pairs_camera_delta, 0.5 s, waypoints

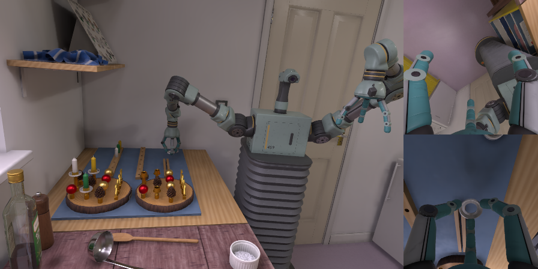R -181 98 1457, -8 96 27, 94 16 -29, 40, tips 0 -28 146, 25 13 146, -24 14 147. L 572 -41 880, -8 96 27, -100 -8 -1, 142, tips 0 82 147, 71 -41 147, -71 -41 147. Base. Camera 568, 8 -96 -27

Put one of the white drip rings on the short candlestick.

R: position x=+6 y=-19 z=-139 rotation rx=-0.8 ry=+7.9 rz=+2.1 grip=-15 thumb thumb_x=+0 thumb_y=+5 thumb_z=-2 index index_x=-7 index_y=-2 index_z=-2 middle middle_x=+7 middle_y=-5 middle_z=-2 | L: position x=+0 y=+0 z=-1 rotation rx=+0.0 ry=+0.0 rz=+0.1 | base forward=+0 left=+0 turn_left=+0.0
